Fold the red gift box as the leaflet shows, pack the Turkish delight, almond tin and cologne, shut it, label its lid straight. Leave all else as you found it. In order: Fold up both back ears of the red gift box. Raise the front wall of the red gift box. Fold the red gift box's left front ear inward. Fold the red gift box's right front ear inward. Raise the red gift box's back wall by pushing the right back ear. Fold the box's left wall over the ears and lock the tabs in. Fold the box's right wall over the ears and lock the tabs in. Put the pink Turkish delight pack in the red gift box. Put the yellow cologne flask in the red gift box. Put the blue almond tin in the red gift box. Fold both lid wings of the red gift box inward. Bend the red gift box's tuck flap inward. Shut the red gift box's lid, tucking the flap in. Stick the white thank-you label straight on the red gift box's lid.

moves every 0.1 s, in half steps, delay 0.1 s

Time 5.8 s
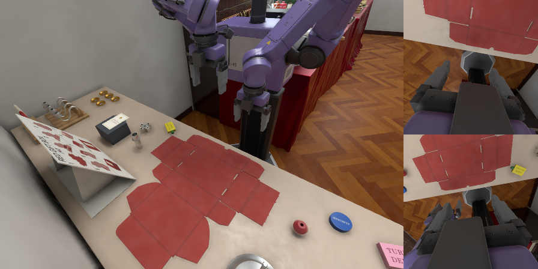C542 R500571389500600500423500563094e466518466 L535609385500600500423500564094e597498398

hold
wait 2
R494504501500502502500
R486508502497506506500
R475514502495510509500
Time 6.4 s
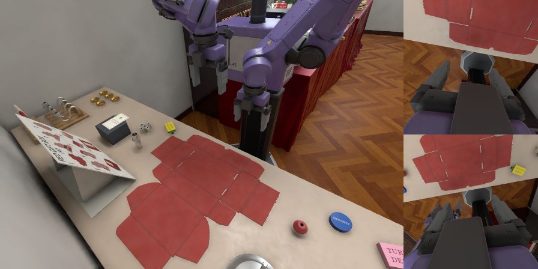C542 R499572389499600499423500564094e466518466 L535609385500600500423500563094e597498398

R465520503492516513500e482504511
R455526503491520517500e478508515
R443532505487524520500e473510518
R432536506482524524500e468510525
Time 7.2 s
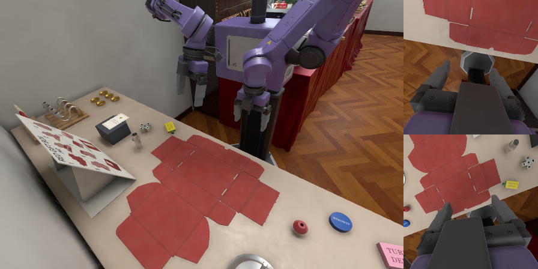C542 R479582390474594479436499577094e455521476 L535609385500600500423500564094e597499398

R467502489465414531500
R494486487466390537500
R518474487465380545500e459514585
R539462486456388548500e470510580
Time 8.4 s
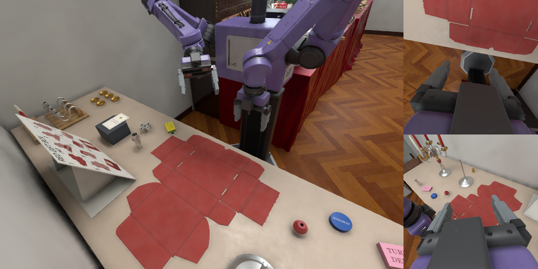C542 R496571380515545412401505486094e449517497 L535609385500600500423500563094e597499398

R559528523515482458500e529468496
R553540534524482461500e529470496
R544550545534486465500e531470499
R532560553541488470500e533470499
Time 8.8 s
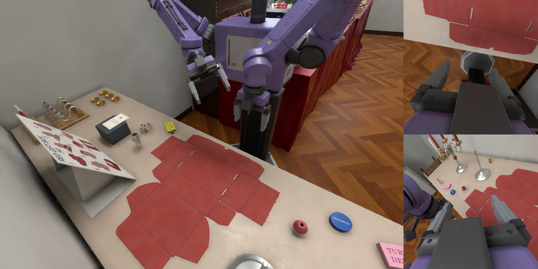C542 R505577385535548420407530478094e454512497 L535609385500600500423500563094e597498398

R521566562548492475500e533470499
R508570568554498480500e533472499
R493572576559504487500e534472501
R478574580562510493500e534474501
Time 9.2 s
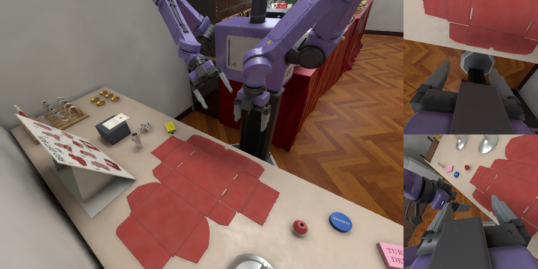C542 R508589397544565438413547488094e459508497 L535609385500600500423500563094e597498398

R465570582563516499500e534474501
R453564582562522505500e532476501
R443558580559526511500e532478501
R437550579554528514500e530480501
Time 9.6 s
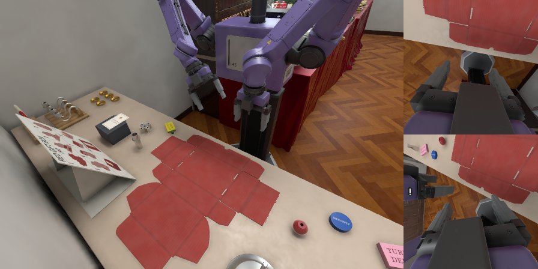C542 R500600411537584461412546514094e464504498 L535609385500600500423500563094e597498398

R432542577550530518500e530482503
R430534572545532521500e528484502
R431526566541532522500e526486500
R434518559535530524500e522488499
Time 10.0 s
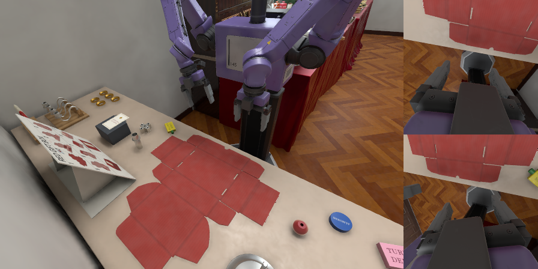C542 R488607424521596481413528541094e469501498 L535609385500600500423500564094e597499398

R439512553529528523500e520488499
R444508546525526520500e518490501
R452504539519522519500e516492500
R461502532516518517500e514494500
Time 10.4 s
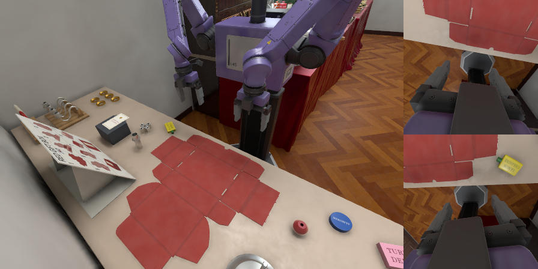C542 R478609432507600494419509557094e472499499 L535609385500600500423500563094e597498398

R470500526512514514500e510494500
R479500517509510509500e508496499
R486500510505506505500
hold
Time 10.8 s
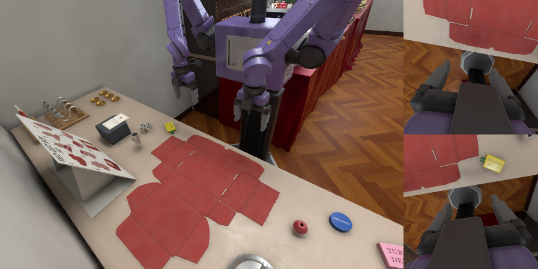C542 R474609436500600500422501563094e473499499 L535609385500600500423500563094e597498398

hold
hold
hold
B498500505
B494500517
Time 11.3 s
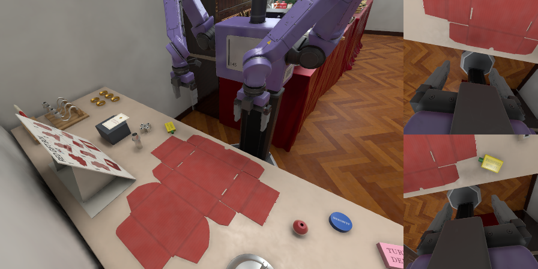C542 R473609436500600500422500563094e473499499 L536609385500600500423500563094e597498398

B489500531
R506498501 B485499545
L506498501 B481499556
R504498499 B478499565
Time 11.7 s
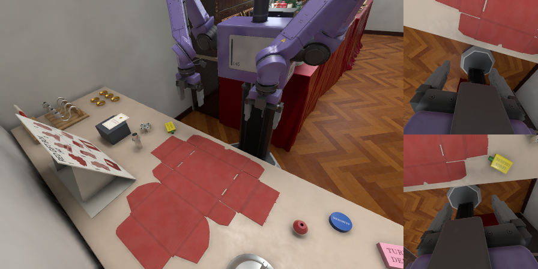C542 R484609430500600500415500553094e476499492 L551609387500600500415500553094e611498408

B475498570
B474498575
L502500502 B473498575
B474498572
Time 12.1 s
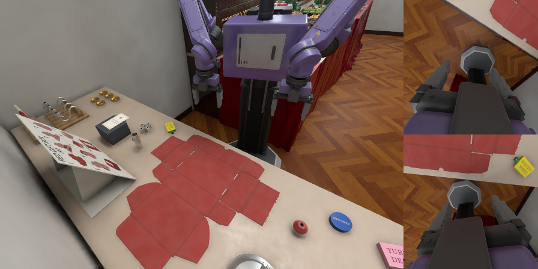C542 R503609423500600500406500533094e482499482 L579609396500600500406500533094e632498430

B476498569
B478499562
B481499552
L496500499 B485499541
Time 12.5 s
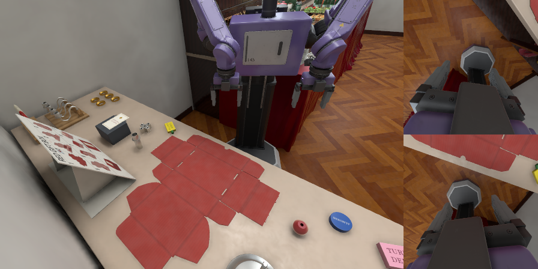C542 R521609421500600500401500515094e488499475 L600609409500600500401500515094e646498452

B490499529
B495500515
R496502499 L497500495 B503500504
B516500500
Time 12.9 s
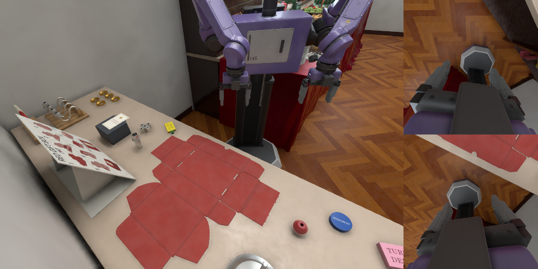C542 R526609421500600500400500509094e491499473 L606609413500600500400500510094e649498458

B531500499
B544500501
R500504490 B553500501
B558500501
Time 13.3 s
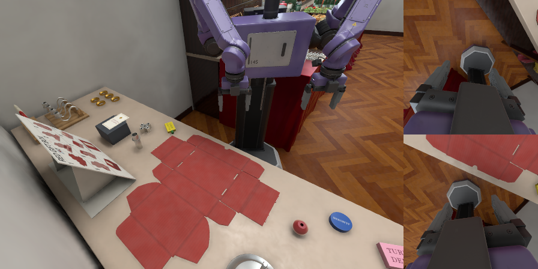C542 R524609404500600500400500510094e489499456 L603609396500600500400500510094e648498441

B558500501
B554500501
B546500500
B534500500
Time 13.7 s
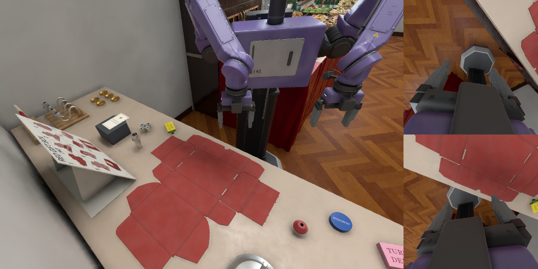C542 R521609380500600500400500509094e486499433 L601609372500600500400500510094e645498418

B520500500
B506500497
L500496510 B500500488
B499500474
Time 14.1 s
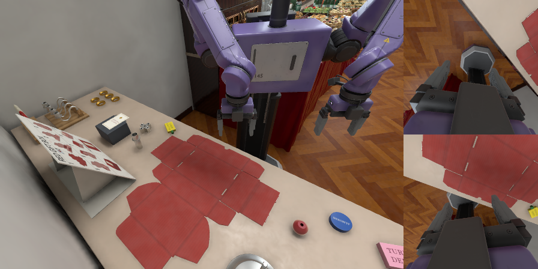C542 R520609376500600500401500510094e485499429 L600609367500600500401500511094e644498412

B500500460
B500500448
R496502497500502500500 L497502495 B500500438
B500500431
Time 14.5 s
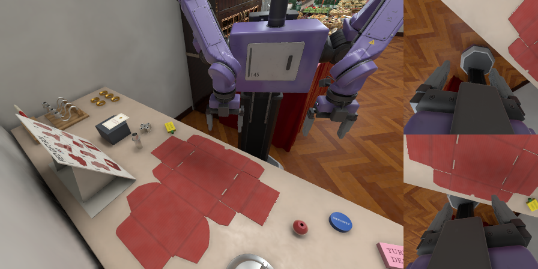C542 R508609384500600500403500525094e481499441 L585609364500600500403500525094e636498402

R499498506 L497498504 B500500427
B500500425
B500500426
B500500429
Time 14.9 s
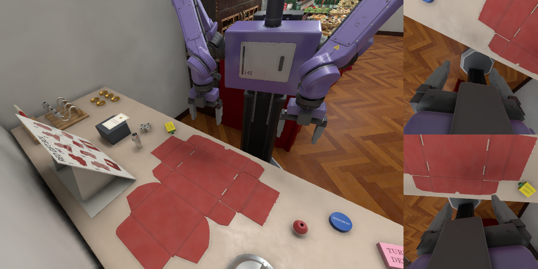C542 R492609400500600500411500546094e479498462 L563609363500600500411500546094e620498388

R500500500 B500500435
B500500444
B500500455
L502500498 B500500467
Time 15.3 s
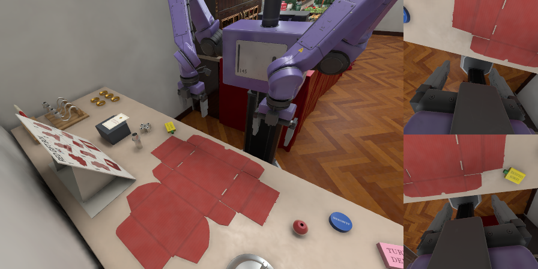C542 R482609414500600500421500561094e480498477 L545609366500600500420500560094e607498381

B500500481
R503500496 L504500499
hold
hold
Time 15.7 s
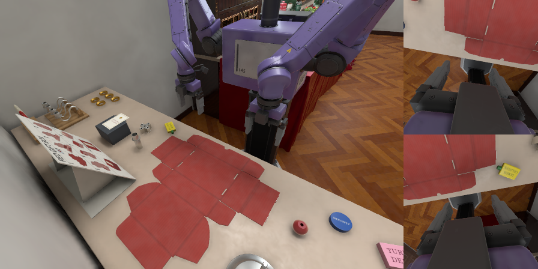C542 R480609417500600500423500563094e480498480 L542609367500600500422500563094e604498380

hold
R500500500500498500500
hold
hold
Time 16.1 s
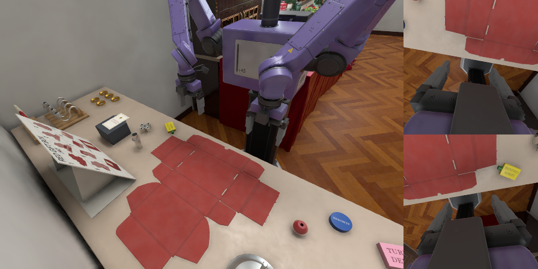C542 R480609417500600500422500563094e480498480 L543609367500600500422500563094e604498380

hold
R478512483500500500460 L487512476500500500460
R455524463500500500460 L472524447500500500460
R426540440500500500460 L454540416500500500460
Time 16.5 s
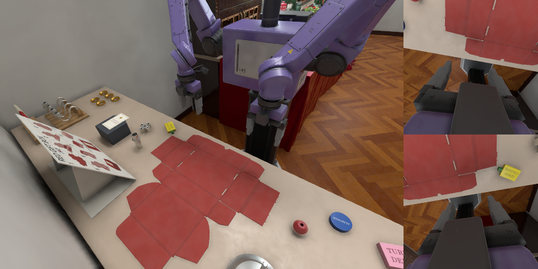C542 R478610415500600500422500563053e478500477 L541610363500600500422500563056e602500377

R409550423500500500460 L443550394500500500460
R400556416500500500463e443562423 L441556386500500500460e436562428
R398556416e443572425 L439556381500500500482e440572428
R397556418e446578429 L439556383e442580430
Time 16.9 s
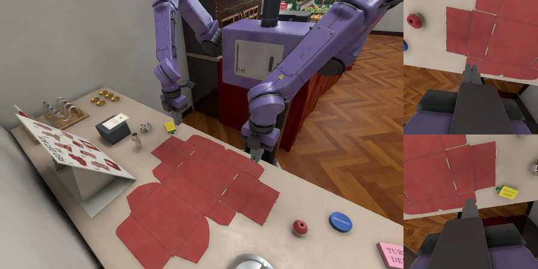C542 R462619401501600501422500563000e469510464 L531619345501600501422500563000e591509366

R398556416e452586430 L437556381
R398560416e458592431 L437560381
R399566418e464602434 L439566385
R414582428e471608437 L448582401
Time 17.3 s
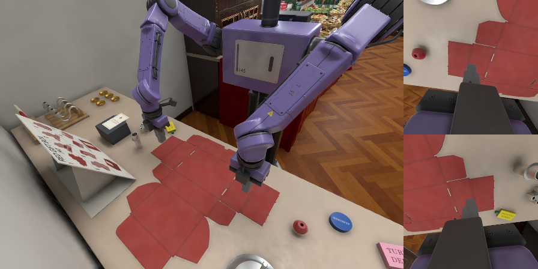C542 R444630386501600501422500563000e461525452 L521630324501600501422500563000e581525355

R432596443e478610442 L459596423
R459600465e487594453 L475600452
R480590483e493572469 L487590476
R495568495e497548481 L495568493
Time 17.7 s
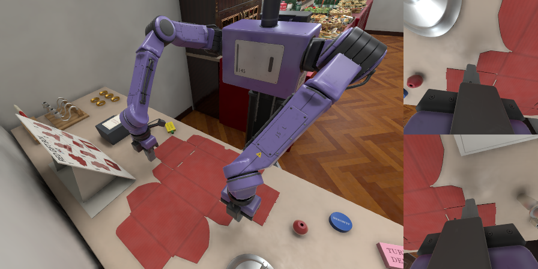C542 R435646379501600501422500563000e458542443 L515646314501600501422500563000e573543350

R500546500e498532490 L498546500
R500524500 L500524502
R500510500
hold
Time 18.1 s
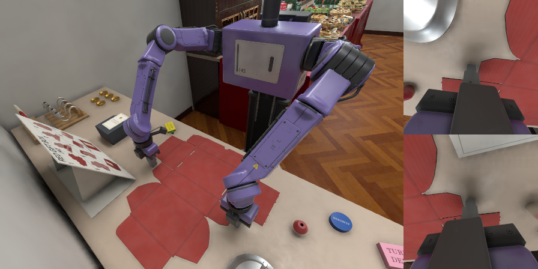C542 R435651379500600500422500563000e458546442 L515652314500600500422500563000e571546350

hold
R505506497 L495504503
R509504491 L491502507
R514504488 L486502510
R516504486500500500500 L484502512
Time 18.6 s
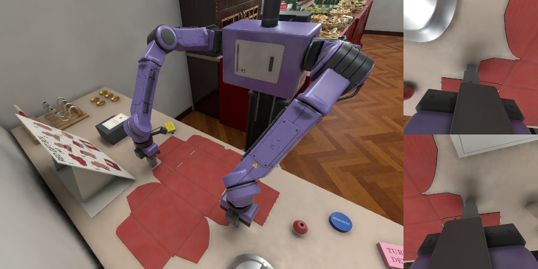C542 R436651378500600500422500563000e459546441 L514652315500600500422500563000e571546350

R512502490 L489500508
R509500493 L493498503
R505496495 L498494500
R505490497 L498488500
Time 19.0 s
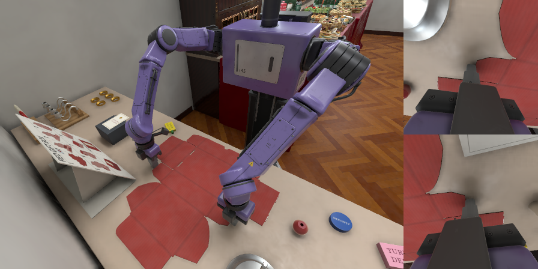C542 R437651377500600500422499563000e460546440 L513651316500600500422500563000e570546351

R505484497 L498484502
R505478497 L495480503
R507476495 L495476505
R507474493 L493474507
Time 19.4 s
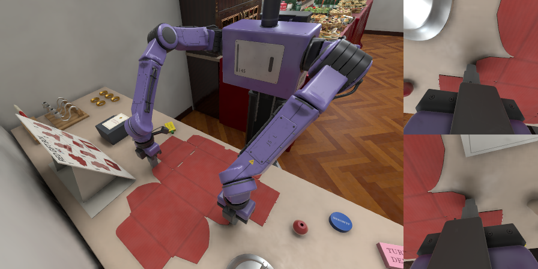C542 R437648377499600501422499563000e460544441 L513648316501600500422500563000e570544351

R509474491 L491472509
R513472492 L490472511
R516468488 L486468512
R521466483 L479466515
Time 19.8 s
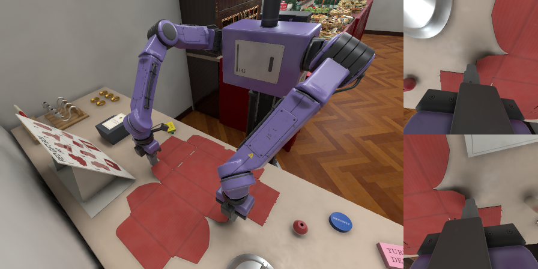C542 R438644376499600501422499563000e461541441 L512644317501600500422501563000e571541352

R528466478 L474468522
R534470473 L467472527
R542480466 L459480532
R548492461 L454492537
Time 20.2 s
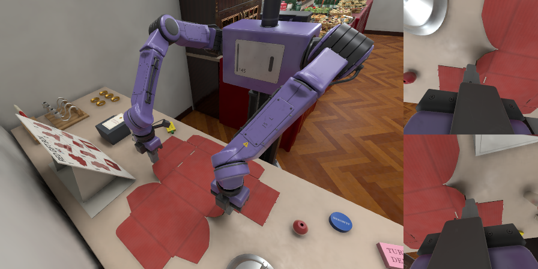C542 R442637373499600501422499563000e464538440 L508637320501600500422501563000e569538355

R551504457 L450504539
R544506460 L452506535
R544508464 L456510536
R543512468 L460514536
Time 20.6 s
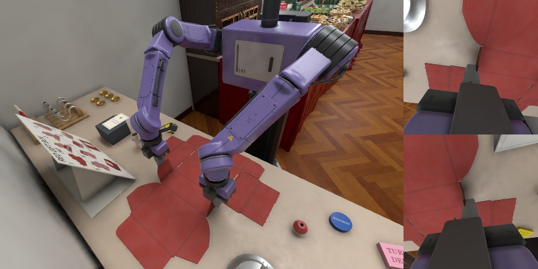C542 R451639366500600500422500563000e468540435 L499639327500600500422500563000e563540358

R539520470e515524478 L463520533
R535530471 L465528529
R528536476 L472536522
R521538483 L477538517
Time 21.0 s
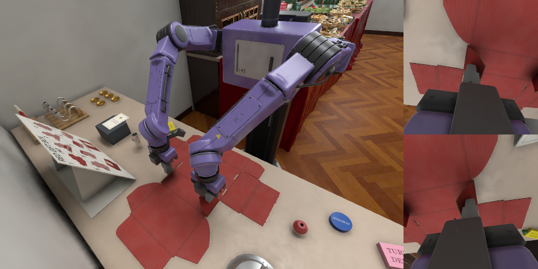C542 R457643361500600500422500563000e471545431 L493643332500600500422500563000e558544361

R514538488 L486538512
R509534493 L491532507
R505522497 L495522503
hold
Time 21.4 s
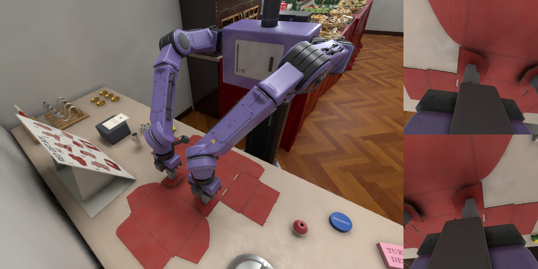C542 R459648359500600500422500563000e472549429 L491648333500600500422500563000e556548361

L500504500
hold
hold
R491476507 L509476493e516482490
R482452513 L519452485
